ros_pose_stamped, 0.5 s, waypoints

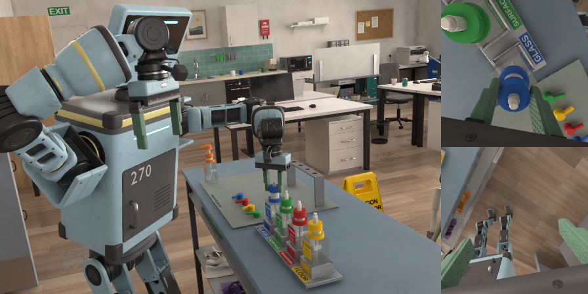R 361 -269 1334, 0 0 -100, 0 -100 0, 110. L 390 265 1022, -1 0 -100, -100 4 1, 37. Base. Camera 886 -921 1515, -49 84 -25, 87 48 -9
right_pose: {position: {x: 0.3613, y: -0.2690, z: 1.3342}, orientation: {x: -1.000, y: 0.001, z: -0.001, w: 0.000}}
right_gripper: {position: 0.1100}
left_pose: {position: {x: 0.3900, y: 0.2651, z: 1.0217}, orientation: {x: 0.693, y: -0.721, z: -0.004, w: 0.003}}
left_gripper: {position: 0.0372}
base: {forward: 0.0000, left: 0.0000, turn_left: 0.000}

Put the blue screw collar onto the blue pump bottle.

right_pose: {position: {x: 0.3610, y: -0.2688, z: 1.3347}, orientation: {x: -1.000, y: 0.000, z: 0.000, w: 0.000}}
left_pose: {position: {x: 0.3899, y: 0.2652, z: 1.0272}, orientation: {x: 0.693, y: -0.721, z: -0.003, w: 0.004}}
left_gripper: {position: 0.0277}
